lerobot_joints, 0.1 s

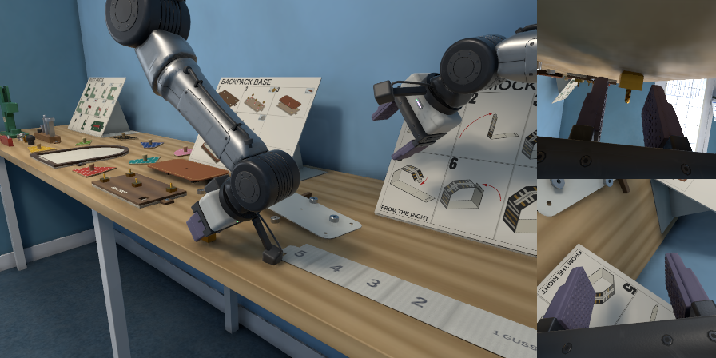R joints -33 11 -49 115 -25 -35 99, 156 55 173, 56 53 -64, 47 44 76, 70. L joints 7 40 -113 90 -15 -104 -4, 31 358 29, 39 69 -61, -87 49 -1, 36. Torso joints 649. Base. Camera -513 126 275, 94 21 -27, 22 -98 -1
{"right_j1.pos": -33.1, "right_j2.pos": 11.1, "right_j3.pos": -48.5, "right_j4.pos": 114.9, "right_j5.pos": -24.7, "right_j6.pos": -35.3, "right_j7.pos": 99.2, "right_grip.pos": 74, "left_j1.pos": 6.9, "left_j2.pos": 39.6, "left_j3.pos": -113.3, "left_j4.pos": 90.4, "left_j5.pos": -14.7, "left_j6.pos": -103.9, "left_j7.pos": -3.9, "left_grip.pos": 38, "t1.pos": 649.2, "forward.pos": 0.0, "left.pos": 0.0, "turn_left.pos": 0.0}

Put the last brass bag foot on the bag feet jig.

{"right_j1.pos": -33.1, "right_j2.pos": 11.1, "right_j3.pos": -48.5, "right_j4.pos": 114.9, "right_j5.pos": -24.7, "right_j6.pos": -35.3, "right_j7.pos": 99.2, "right_grip.pos": 74, "left_j1.pos": 6.9, "left_j2.pos": 39.6, "left_j3.pos": -113.3, "left_j4.pos": 90.5, "left_j5.pos": -14.7, "left_j6.pos": -104.0, "left_j7.pos": -4.0, "left_grip.pos": 11, "t1.pos": 649.2, "forward.pos": 0.0, "left.pos": 0.0, "turn_left.pos": 0.0}
